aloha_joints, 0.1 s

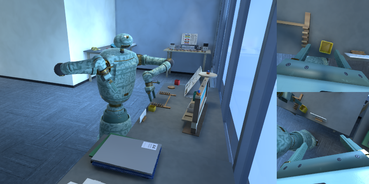R joints 87 104 -54 136 146 -90 4, 348 -330 310, 26 40 -88, 84 -54 0, 110. L joints 103 23 -109 128 96 -102 155, 404 80 110, 29 8 -95, 26 -97 -1, 79. Torso joints 237. Base. Camera 1283 -1197 744, -59 72 -35, 77 64 2
[1.800, 0.398, -1.903, 2.228, 1.673, -1.778, 2.713, 0.72, 1.522, 1.817, -0.940, 2.373, 2.542, -1.576, 0.074, 1.00, 0.237, 0.000, 0.000, 0.000]

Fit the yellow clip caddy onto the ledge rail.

[1.798, 0.400, -1.902, 2.227, 1.671, -1.776, 2.710, 0.72, 1.520, 1.812, -0.938, 2.372, 2.541, -1.579, 0.079, 1.00, 0.237, -0.006, -0.001, -0.043]
